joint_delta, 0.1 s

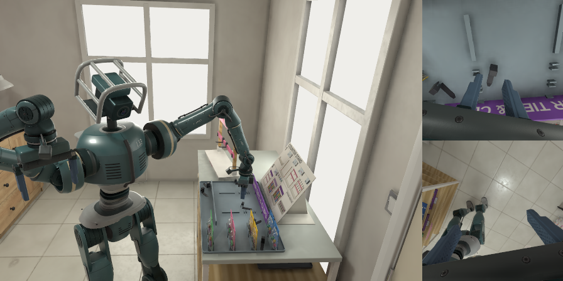R joints 166 57 -128 97 -50 115 -145, 333 -338 509, 1 0 -100, 0 -100 0, 110. L joints -46 144 -37 101 15 24 147, 305 541 89, 0 0 -100, -49 87 0, 34. Torso joints 491. Base. Camera 1091 -533 933, -64 67 -38, 71 70 3

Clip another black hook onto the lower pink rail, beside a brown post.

L476485517487502488498500 B500500500
